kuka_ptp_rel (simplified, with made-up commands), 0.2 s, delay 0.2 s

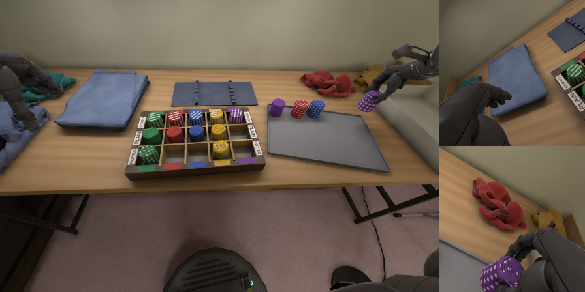R joints 102 78 -80 64 76 -65 14, 529 -666 137, 0 0 -100, 89 -45 0, 36, tips 15 21 124, 24 72 126, 6 73 125, -10 40 62, -22 40 56. L joints 99 61 -57 113 74 -96 46, 497 283 237, 0 0 -100, -100 0 0, 96, tips 15 12 123, 21 -106 124, 4 -106 125, -13 -107 122, -28 -104 102. Torso joints 184. Base. Head -11 43. Camera 153 -18 469, 60 -14 -79, -19 -98 3

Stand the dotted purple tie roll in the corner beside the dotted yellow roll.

R: PTP_REL {A1 -1.06, A2 1.80, A3 1.03, A4 9.06, A5 1.05, A6 -0.82, A7 1.17}
R: GRIP(30.9)
R: SET_thumb({thumb_x 0.0, thumb_y 1.2, thumb_z 0.2})
R: SET_index({index_x 0.1, index_y -1.2, index_z 0.1})
R: SET_middle({middle_x 0.0, middle_y -1.0, middle_z 0.3})
L: PTP_REL {A1 -0.01, A2 -0.03, A3 -0.02, A4 -0.06, A5 -0.02, A6 0.02, A7 -0.03}
